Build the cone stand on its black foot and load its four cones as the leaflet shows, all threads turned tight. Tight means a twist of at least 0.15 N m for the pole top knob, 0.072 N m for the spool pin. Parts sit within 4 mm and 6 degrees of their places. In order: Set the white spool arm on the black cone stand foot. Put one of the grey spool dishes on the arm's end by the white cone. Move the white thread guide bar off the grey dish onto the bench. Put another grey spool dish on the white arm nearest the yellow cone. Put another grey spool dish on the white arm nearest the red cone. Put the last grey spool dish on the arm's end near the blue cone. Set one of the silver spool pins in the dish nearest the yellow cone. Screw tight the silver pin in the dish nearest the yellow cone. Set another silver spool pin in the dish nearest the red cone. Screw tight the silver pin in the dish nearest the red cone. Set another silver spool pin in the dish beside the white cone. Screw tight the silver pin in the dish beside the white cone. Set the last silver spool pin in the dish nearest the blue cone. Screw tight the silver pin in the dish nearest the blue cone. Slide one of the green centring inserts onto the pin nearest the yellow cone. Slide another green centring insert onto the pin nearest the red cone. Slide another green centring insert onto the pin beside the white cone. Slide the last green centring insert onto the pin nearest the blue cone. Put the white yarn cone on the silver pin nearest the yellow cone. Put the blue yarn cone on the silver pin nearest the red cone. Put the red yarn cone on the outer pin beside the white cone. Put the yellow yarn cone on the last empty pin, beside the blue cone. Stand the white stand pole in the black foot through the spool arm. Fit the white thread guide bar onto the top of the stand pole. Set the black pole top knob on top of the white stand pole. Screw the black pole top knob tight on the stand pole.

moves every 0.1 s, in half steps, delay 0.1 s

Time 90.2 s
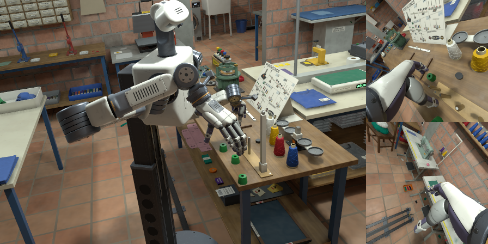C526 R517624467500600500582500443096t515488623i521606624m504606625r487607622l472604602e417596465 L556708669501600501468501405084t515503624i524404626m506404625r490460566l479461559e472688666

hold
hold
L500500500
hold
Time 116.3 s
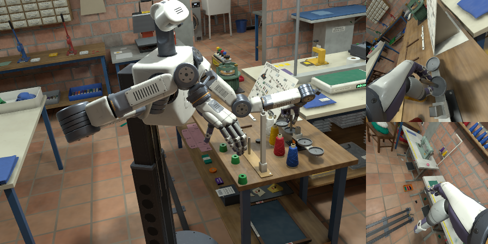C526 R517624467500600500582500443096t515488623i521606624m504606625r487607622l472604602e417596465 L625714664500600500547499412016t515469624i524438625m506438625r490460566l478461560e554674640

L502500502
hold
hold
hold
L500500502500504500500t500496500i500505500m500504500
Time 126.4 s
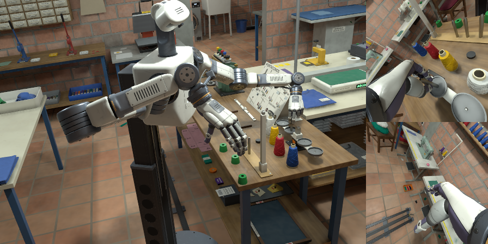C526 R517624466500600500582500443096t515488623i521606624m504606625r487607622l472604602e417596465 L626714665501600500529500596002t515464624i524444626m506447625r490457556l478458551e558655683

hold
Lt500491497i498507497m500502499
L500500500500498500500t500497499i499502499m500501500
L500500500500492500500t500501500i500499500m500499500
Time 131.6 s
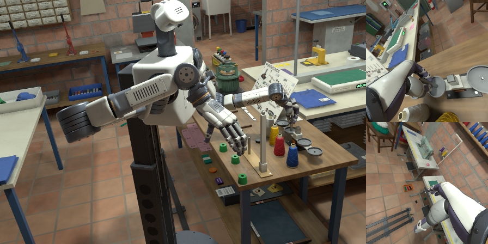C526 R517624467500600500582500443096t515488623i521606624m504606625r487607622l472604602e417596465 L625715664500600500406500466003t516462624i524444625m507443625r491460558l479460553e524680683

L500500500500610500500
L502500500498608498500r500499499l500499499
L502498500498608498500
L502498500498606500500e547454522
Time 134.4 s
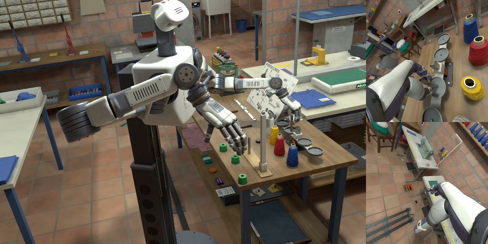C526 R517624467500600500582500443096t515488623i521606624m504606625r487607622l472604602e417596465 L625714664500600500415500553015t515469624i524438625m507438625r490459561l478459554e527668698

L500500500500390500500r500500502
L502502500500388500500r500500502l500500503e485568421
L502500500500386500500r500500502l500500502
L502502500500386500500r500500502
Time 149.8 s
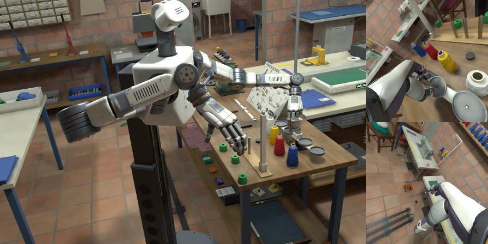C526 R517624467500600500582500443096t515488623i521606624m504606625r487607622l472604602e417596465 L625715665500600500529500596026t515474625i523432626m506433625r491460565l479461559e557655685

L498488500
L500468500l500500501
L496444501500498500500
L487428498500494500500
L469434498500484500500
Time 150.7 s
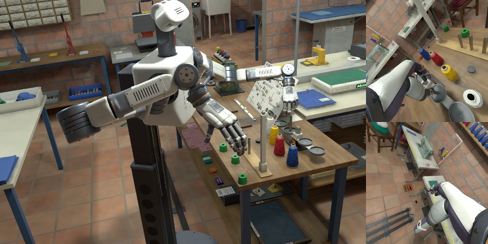C526 R517624466500600500582500443096t515488623i521606624m504606625r487607622l472604602e417596465 L616701664501600501512499599026t515474625i523432626m506433625r491460565l479461560e543655699

L427500491498460500500
L427500491500460500500
L427502491500460500500
L428502493500462500500e408496530
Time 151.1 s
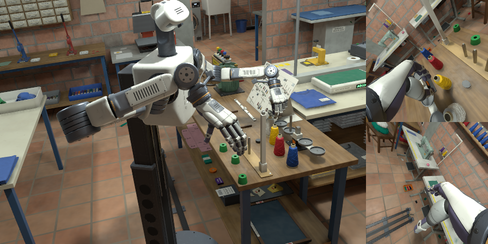C526 R517624467500600500582500443096t515488623i521606624m504606625r487607622l472604602e417596465 L602701662501600500485500599026t515474625i523432626m506433625r491460565l479461560e524654711

L428502493498460502500
L428502493498460502500
L428504493500460502500
L426508494500460500500
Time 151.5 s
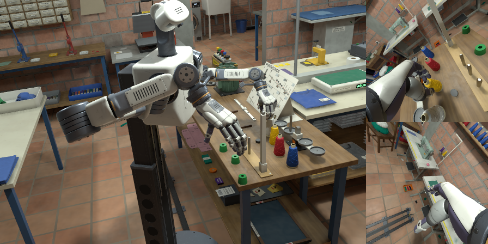C526 R517624467500600500582500443096t515488623i521606624m504606625r487607622l472604602e417596465 L586701661500600500456500590026t515474625i523432626m506433625r491460565l479461560e501654715

L428512493500460500500
L428520493500460500500
L428526493500460502500
L431528493500462500500
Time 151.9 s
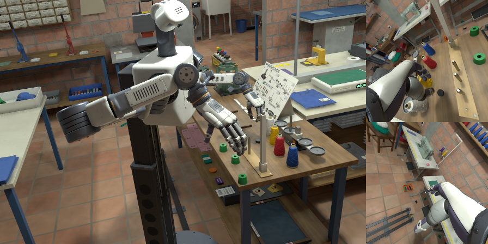C526 R517624467500600500582500443096t515488623i521606624m504606625r487607622l472604602e417596465 L574703660501600500436500577026t515474625i523432626m506433625r491460565l479461560e485658712

L435528492500464500500
L444524494500470500500
L457520496500476502500
L473514497500484500500
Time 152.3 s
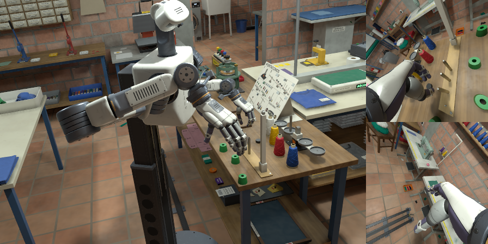C526 R517624467500600500582500443096t515488623i521606624m504606625r487607622l472604602e417596465 L560709658500600500418500557026t515474625i523432626m506433625r491460565l479461560e463662701

L487508498
hold
hold
hold
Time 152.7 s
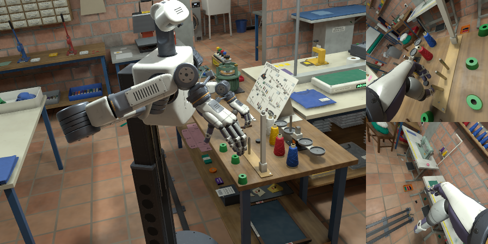C526 R517624467500600500582500443096t515488623i521606624m504606625r487607622l472604602e417596465 L557710658501600500415500553026t515474625i523432626m506433625r491460565l479461560e460662699

hold
L501520504500502502500
L501542508
L501558508
L501560504e497516482
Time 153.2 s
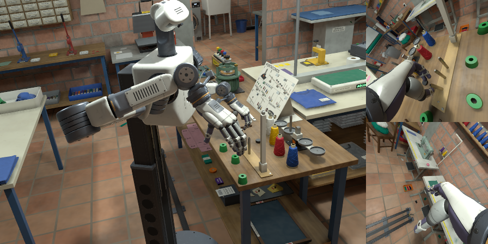C526 R517624466500600500582500443096t515488623i521606624m504606625r487607622l472604602e417596465 L557714659500600500416500554026t515474625i523432626m506433625r491460565l479461560e461662699

L500554502e499518482
L500546500
L500528500
hold
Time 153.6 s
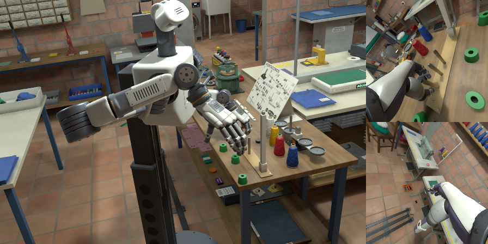C526 R517624467500600500582500443096t515488623i521606624m504606625r487607622l472604602e417596465 L557725659500600500416499554026t515474625i523432626m506433625r491460565l479461560e461666696

hold
hold
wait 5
Lt500493500i500506500m500505500
hold
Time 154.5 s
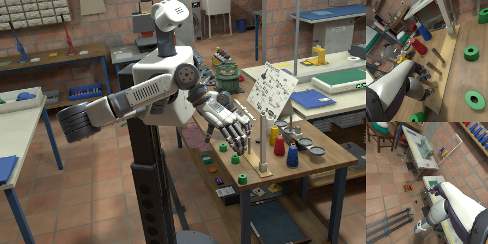C526 R517624467500600500582500443096t515488623i521606624m504606625r487607622l472604602e417596465 L557726659500600500416500554026t515474625i523432626m506433625r491460565l479461560e461666696

Li500506500m500505500
Lt500494500i500506500m500505500
Lt499494500i500506500m500505500
Lt499494500i500506500m500505500
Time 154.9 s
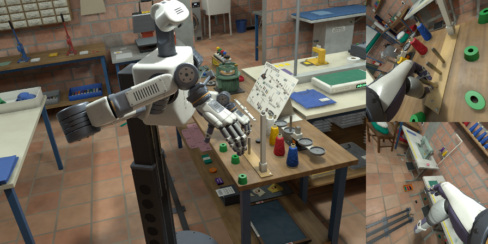C526 R517624467500600500582500443096t515488623i521606624m504606625r487607622l472604602e417596465 L557726659500600500416500554011t516466625i524440626m506439626r491460565l479461560e461666696

Lt500494500i500507500m500505500
Lt500497499i500503499m500501499
Lt501492497i499504498m500502498l500500499
Lt502488495i499504497m500504497r500499498l501500497
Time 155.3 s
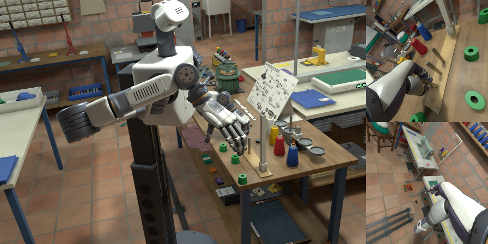C526 R517624467500600500582500443096t515488623i521606624m504606625r487607622l472604602e417596465 L557726659500600500416500554006t515464626i524444626m506442626r491460565l479461560e461666696

Lt502486495i498506498m500506498r500500497
Li498507498m500506498
L500490500r499500497l501500497
L500476500t501489496r499500497
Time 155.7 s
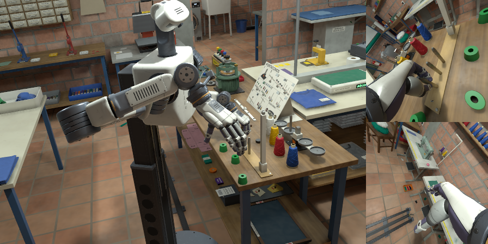C526 R517624467500600500582500443096t515488623i521606624m504606625r487607622l472604602e417596465 L557726659500600500416500554004t515462624i524443626m506442625r491460563l479461557e461666696

L500464500i499507497
L500462500r500499497l500500498
L500470500
L500484500
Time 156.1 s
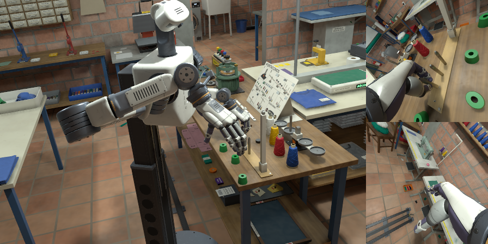C526 R517624467500600500582500443096t515488623i521606624m504606625r487607622l472604602e417596465 L557719659500600500416500554004t515462624i524444626m506442625r490460559l479461554e461664698

Lr500499498l500499498
hold
hold
L517486495500492500500r500499499l500499499
L538470487500484500500
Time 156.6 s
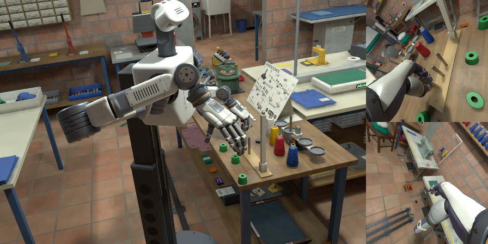C526 R517624467500600500582500443096t515488623i521606624m504606625r487607622l472604602e417596465 L558718659500600500415499553004t515462624i524444626m506442625r490459557l479460552e461664698

L563454478500476498500
L576446471502470498500t502488496r499499499l500499500
L587442467502466498500
L595444464502462498500
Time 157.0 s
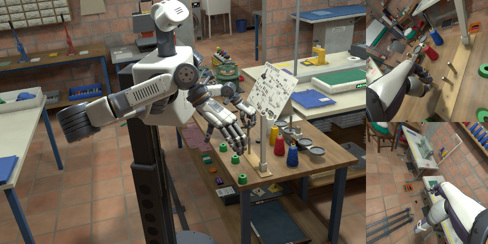C526 R517624467500600500582500443096t515488623i521606624m504606625r487607622l472604602e417596465 L570709655501600501408500538004t515462624i524444626m506442625r490458556l478459551e474676692

L601456463500460498500e621566443
L603470462502458498500e621558430
L601488463502460498500
L601494463502460498500
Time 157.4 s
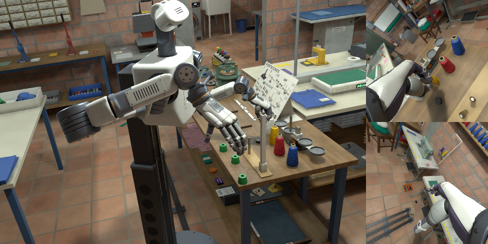C526 R517624467500600500582500443096t515488623i521606624m504606625r487607622l472604602e417596465 L589702648501600502401501512004t515462624i524444626m506442625r489457556l478458551e498687680

L601502463502460498500
L603506462501458496500
L603514462501458496500
L601520463501460496500
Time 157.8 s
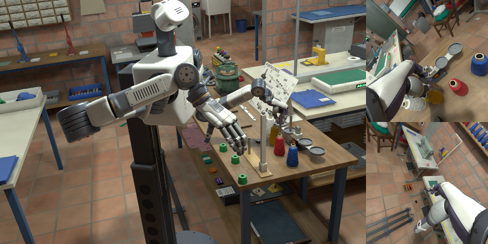C526 R517624467500600500582500443096t515488623i521606624m504606625r487607622l472604602e417596465 L609702641502600503401503484004t515462624i524444626m506442625r489457556l478458551e518690664

L597526463502462498500m499506497
L587528467502464498500
L571524475500470498500
L552520482500480498500e544484473
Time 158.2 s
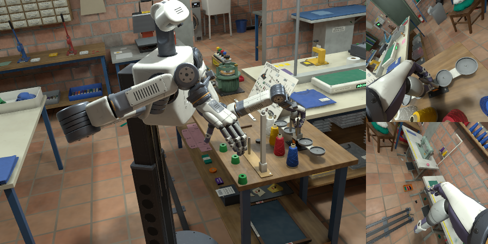C526 R517624467500600500582500443096t515488623i521606624m504606625r487607622l472604602e417596465 L626706635503600504408504462003t515462624i524444626m506443625r489457556l478458551e529689652

L529512491502488498500e526488495
L510504498502496498500
hold
hold
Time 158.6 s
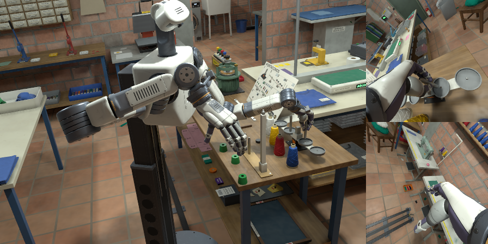C526 R517624467500600500582500443096t515488623i521606624m504606625r487607622l472604602e417596465 L633709632503600505412505453003t515462624i524444626m505443625r489457556l478458551e535687649

hold
hold
L504514497498500500500
L505524495496500501500
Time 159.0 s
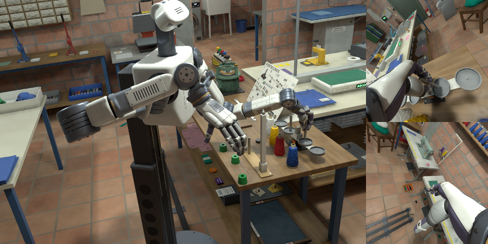C526 R517624467500600500582500443096t515488623i521606624m504606625r487607622l472604602e417596465 L633709632504600505412505453003t515462624i524444626m505443625r489457556l478458551e535687649

L503530495
L500522500
L496514501
L494506499
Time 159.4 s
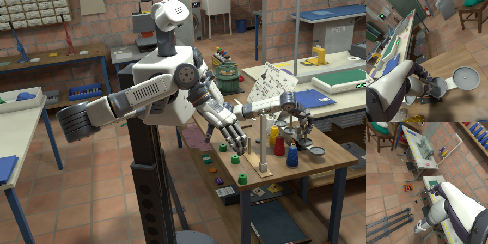C526 R517624467500600500582500443096t515488623i521606624m504606625r487607622l472604602e417596465 L633714631503600503412504453003t515462624i524444625m505443625r489457556l478458551e535687648

L494504499
L496504501498500500500t501489497i498508497
hold
hold
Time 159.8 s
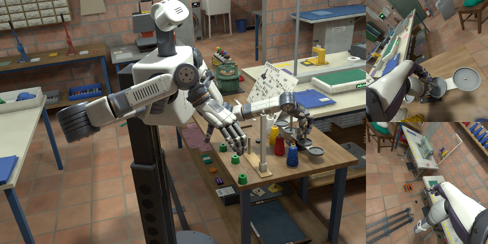C526 R517624466500600500582500443096t515488623i521606624m504606625r487607622l472604602e417596465 L633714631504600502412504453003t515462624i524444625m505443625r489457556l478458551e534687648

hold
L498504500502514500500
L498504500502532502500
L498504502502564502500
L500502502503590504500
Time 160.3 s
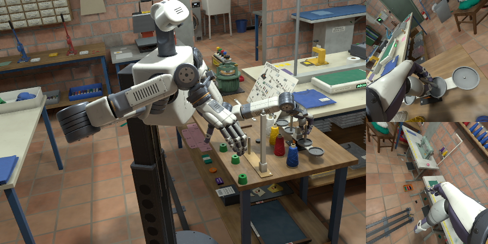C526 R517624466500600500582500443096t515488623i521606624m504606625r487607622l472604602e417596465 L633714631504600503406504466003t515462625i524444625m505443625r489457556l478458551e532687654

L500502502503608504500
L500502502503612504500
L500502502502612502500
L500502500502610502500
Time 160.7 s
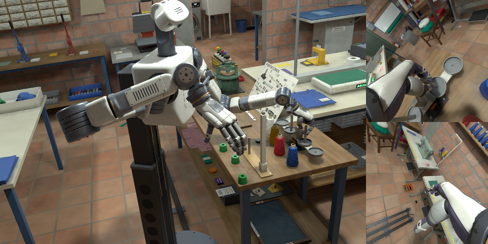C526 R517624467500600500582500443096t515488623i521606624m504606625r487607622l472604602e417596465 L632714631503600503406502535003t515462625i524444625m505443625r489457556l478458551e536680673

L500502500502610502500
L500502500503612504500
L500502500503612504500e574452484
L500500498503612504500
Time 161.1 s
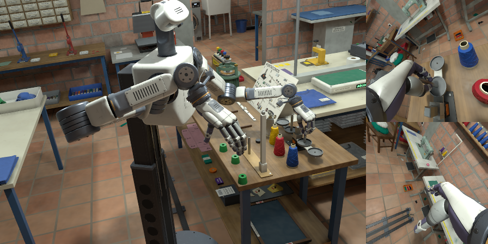C526 R517624467500600500582500443096t515488623i521606624m504606625r487607622l472604602e417596465 L632714632503600503446499584003t515462625i524444625m505443625r489457556l478458551e544671679

L500500498502612502500
L500500498502606502500
L500500498500570502500
hold
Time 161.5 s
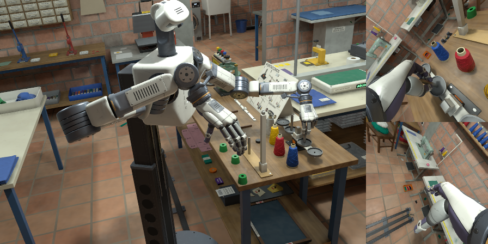C526 R517624467500600500582500443096t515488623i521606624m504606625r487607622l472604602e417596465 L633714632504600502523497597003t515462625i524445625m505444624r489457556l478458551e562659668

hold
hold
Lm501503499
hold
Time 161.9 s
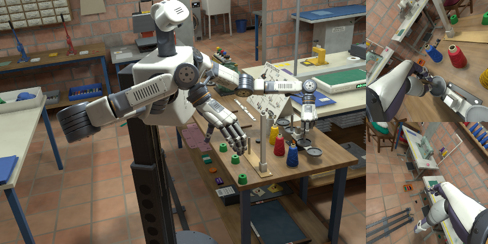C526 R517624467500600500582500443096t515488623i521606624m504606625r487607622l472604602e417596465 L632714632503600502530498596003t515462625i524445625m505444624r489457556l478458551e563659667

Lt500492497i498505498m500502499
L502502498502496500500t500498500i500501500m499501500
L500502498502490500500t500501500i500498500m499499500
L500502498500482498500t500503500i500496500m500496500
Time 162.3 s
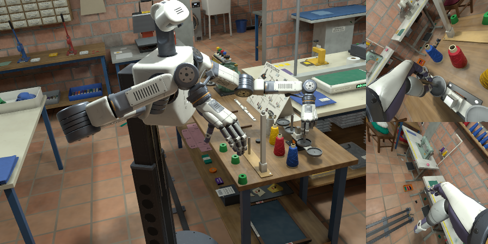C526 R517624467500600500582500443096t515488623i521606624m504606625r487607622l472604602e417596465 L632714632503600502529497596004t515463625i524445625m506444625r489457556l478458551e563659667

L500502500498464498500t500506499i500494500m500493500r500500501l500500501
L500502502498430498500i500494500r500501502l501502503
L500500502498400498500t500504499m501498500r500502506l501502505
L498500500495382497500t500501499r500501504l500501503
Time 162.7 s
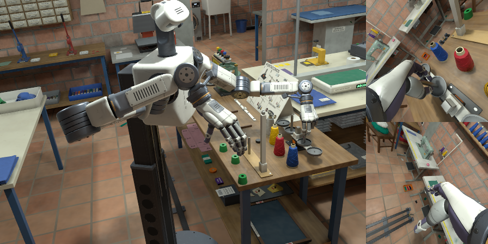C526 R517624466500600500582500443096t515488623i521606624m504606625r487607622l472604602e417596465 L633715631503600503495497600016t515469624i524438625m505437625r490458558l478460553e553666675

L500498500495378495500t500499500l500500502
L500498500495382495500r501502503l500500502e425552510
L502498498495382497500r501502504
L502500498495382497500
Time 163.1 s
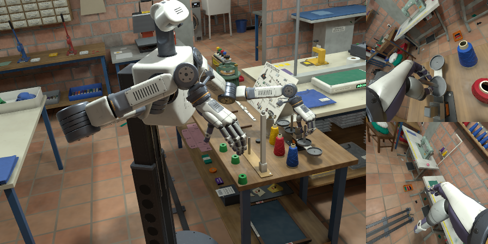C526 R517624467500600500582500443096t515488623i521606624m504606625r487607622l472604602e417596465 L632714632503600502425501566016t515469624i524437625m506438625r490460562l478460556e538676678

L502500498497378496500r500500502l501500502e462558416
L500502500497378496500r499499502l501501503
L500500500497378496500
L500500500498376498500
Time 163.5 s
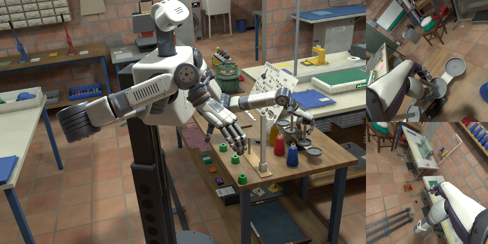C526 R517624467500600500582500443096t515488623i521606624m504606625r487607622l472604602e417596465 L632714632503600501400503492016t515469624i524437625m506438625r490460566l479461559e533686660

L502502498498376498500e540496401
L502502498498376498500e561474425
L502500502500378498500
L500498500498378500500
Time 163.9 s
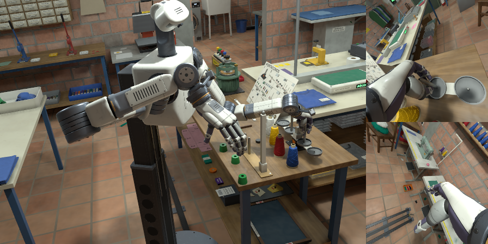C526 R517624466500600500582500443096t515488623i521606624m504606625r487607622l472604602e417596465 L633714631504600501438503421016t515469624i524437625m506438625r490460567l479461560e542683643

L499498496498388500500
L499498494500426500500
hold
L498500500
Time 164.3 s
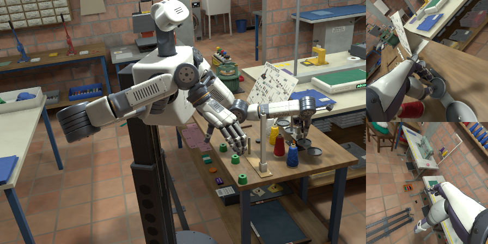C526 R517624466500600500582500443096t515488623i521606624m504606625r487607622l472604602e417596465 L633714631504600502496502400016t515469624i524437625m506438625r490460567l479461560e550676630

hold
hold
L500500500
Lt500495500i499505500m500504501
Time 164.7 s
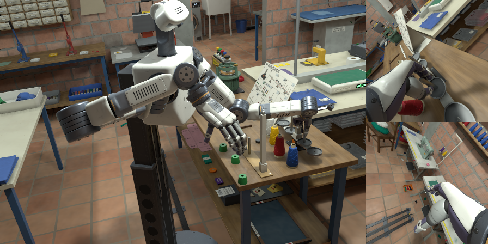C526 R517624467500600500582500443096t515488623i521606624m504606625r487607622l472604602e417596465 L632714631504600502496503400016t515469624i524437625m506438625r490460567l479461560e550676630

L500500500498504502500
L498500502497506505500t500495500m500504500
L499498504497508505500t500495500i500505500m500506500
L498498502498508502500t500500499i500505500m500506500
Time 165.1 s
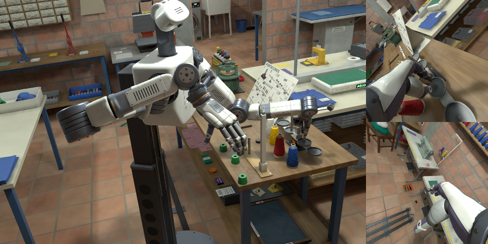C526 R517624467500600500582500443096t515488623i521606624m504606625r487607622l472604602e417596465 L632714631502600501493501400008t515465625i523442625m506442625r490460567l479461560e550676630

L500498502498510502500t500500499i500505500
L500498500498512502500t500495499i500501500m500502499e499506514
L500498500498518502500t501487497i499502499m500503498r500500498l500500499
L500500500498532500500t501481494i499505497m499506496r500500497l501500497
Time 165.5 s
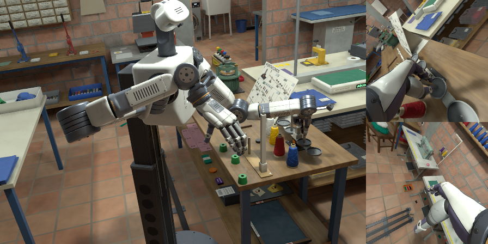C526 R517624467500600500582500443096t515488623i521606624m504606625r487607622l472604602e417597465 L632714632500600500486500401006t515467625i524445626m506445626r490460566l479461560e550678633

L500500502500564500500t501484495
L498500502500596500500t500486496r500500497l501499497
L498500502500616500500t500486495i498507497m500507496r500500497l501500497e443534606
L498500502500620498500t500484494i498508497
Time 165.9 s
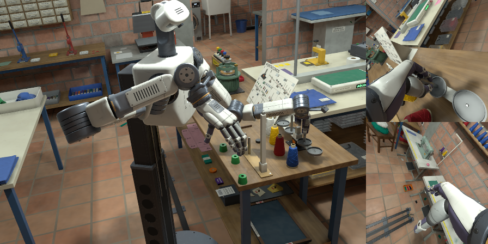C526 R517624466500600500582500443096t515488623i521606624m504606625r487607622l472604602e417596465 L632714631500600500442500418003t516463625i524444625m506446625r490460563l479461557e541684646

L498500502500620498500t500482494i498509497m500508496r500500497l500500498
L500498500500620500500t499483494l500500498
L500498500500620500500r500499497l500500498
L500498500498620498500r500499497l500499498
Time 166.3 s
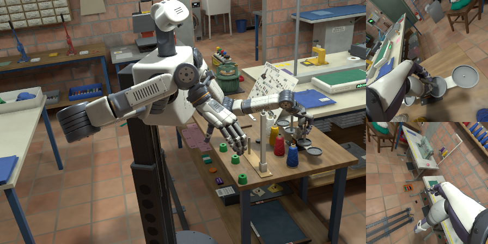C526 R517624467500600500582500443096t515488623i521606624m504606625r487607622l472604602e417596465 L632714632499600501401500484003t517463624i524445625m506445625r490460560l479461554e536682668

L500498500498620498500
L500498502498616500500
L502498502498614500500t498483494r500499499l500499499
L502498502498612500500
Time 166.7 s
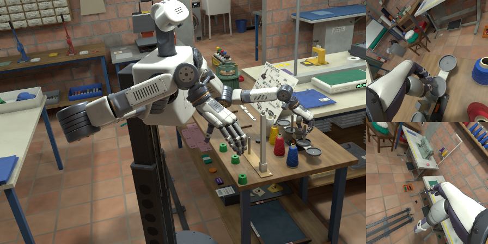C526 R517624467500600500582500443096t515488623i521606624m504606625r487607622l472604602e417596465 L632714632500600501420499559003t517463624i524445625m506445625r490459557l478460552e541672682

L502498500498616500500
L502498500498620500500r500499499l500499499
L502498500498620500500
L502498500498614500500
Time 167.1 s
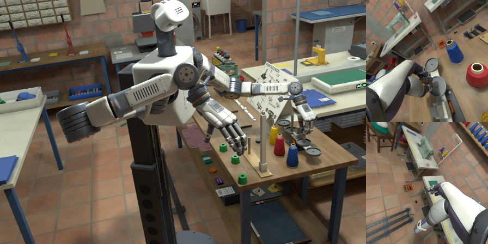C526 R517624467500600500582500443096t515488623i521606624m504606625r487607622l472604602e417596465 L632714632500600500485500599003t516463625i524445625m506445625r490458556l478459551e556662676

L500496500498578500500
L500496500500538500500
hold
hold
